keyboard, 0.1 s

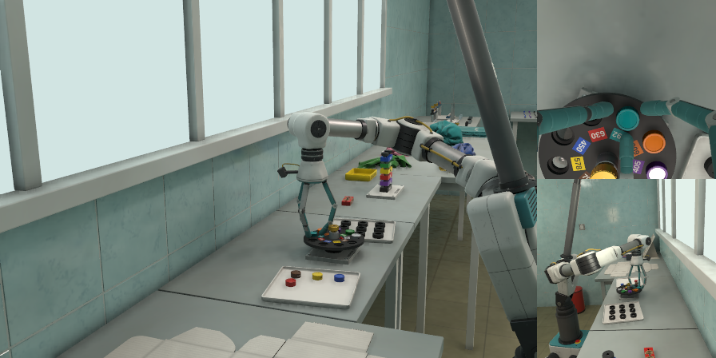R 112 482 1534, 0 100 0, 50 0 86, 34, tips 0 -23 199, 21 12 199, -21 12 199. Base. Camera 1361, 0 21 98, 100 2 0

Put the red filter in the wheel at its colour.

> r3 s2
